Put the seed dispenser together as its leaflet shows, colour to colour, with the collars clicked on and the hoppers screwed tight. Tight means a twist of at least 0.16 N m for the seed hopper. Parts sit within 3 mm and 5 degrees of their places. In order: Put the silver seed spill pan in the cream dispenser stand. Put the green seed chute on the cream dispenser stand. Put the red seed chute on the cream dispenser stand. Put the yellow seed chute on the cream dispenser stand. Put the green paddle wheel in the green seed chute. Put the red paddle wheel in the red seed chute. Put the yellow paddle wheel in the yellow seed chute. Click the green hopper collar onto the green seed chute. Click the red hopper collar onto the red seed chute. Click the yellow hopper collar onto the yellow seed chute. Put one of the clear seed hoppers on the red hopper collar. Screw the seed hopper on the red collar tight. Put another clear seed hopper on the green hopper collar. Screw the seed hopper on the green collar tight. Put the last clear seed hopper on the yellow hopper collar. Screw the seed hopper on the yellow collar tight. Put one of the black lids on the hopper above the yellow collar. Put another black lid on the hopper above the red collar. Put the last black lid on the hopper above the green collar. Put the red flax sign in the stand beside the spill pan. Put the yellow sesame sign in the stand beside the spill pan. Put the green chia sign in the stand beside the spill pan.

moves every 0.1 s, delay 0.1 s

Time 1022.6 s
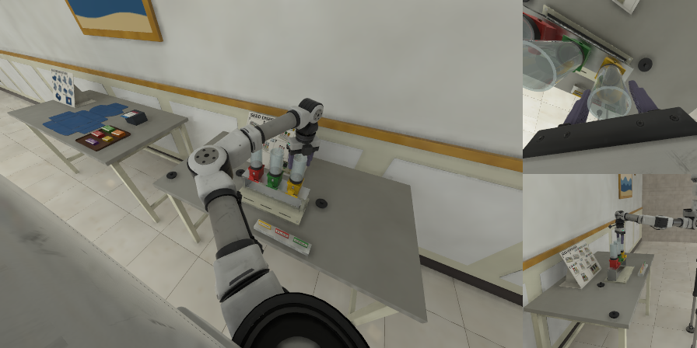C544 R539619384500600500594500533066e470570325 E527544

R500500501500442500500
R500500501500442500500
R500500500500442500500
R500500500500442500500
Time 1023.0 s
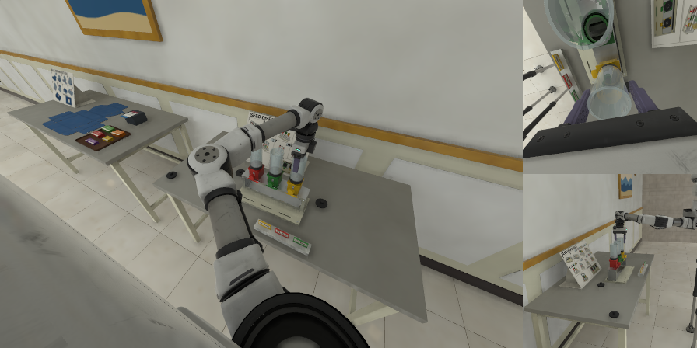C544 R539619385500600500540500592066e470569325 E527544

R500500500500442500500
R500500501500442500500
R500500500500442500500
R500500500500442500500
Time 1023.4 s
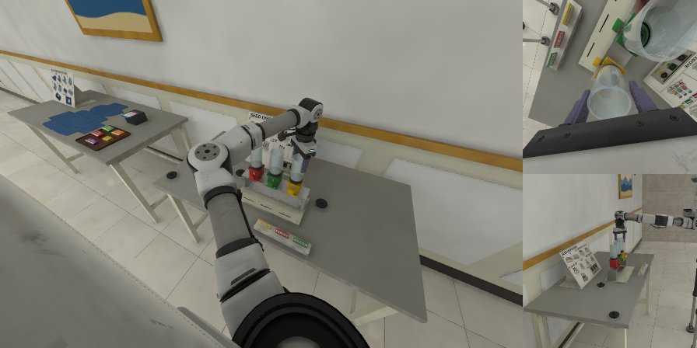C544 R539619385500600499460500591066e471567325 E527544

R499500500500443500500e499497499
R499500500500450500500
R500500500500460500482
R500500500500477500500
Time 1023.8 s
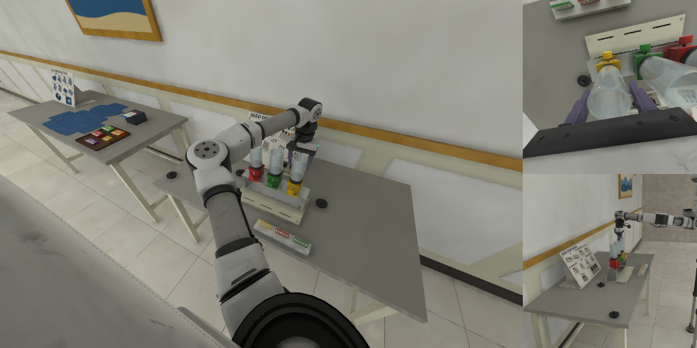C544 R538619385500600499407501536066e470565325 E527544

R500500500500491500500
hold
hold
hold
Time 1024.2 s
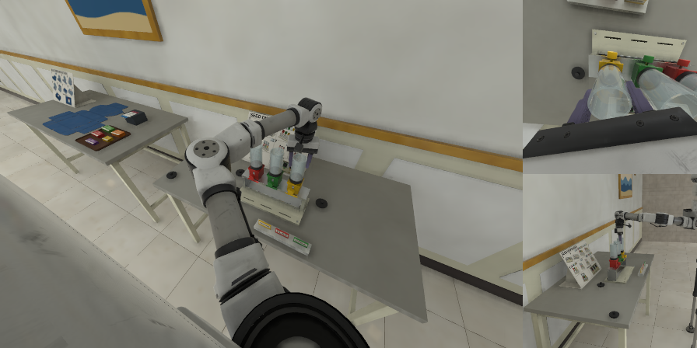C544 R538619385501600499401501516057e470564324 E527544

R500500500500504500500
R500500500500521500500
R500500500500540500500
R500500500500550500500
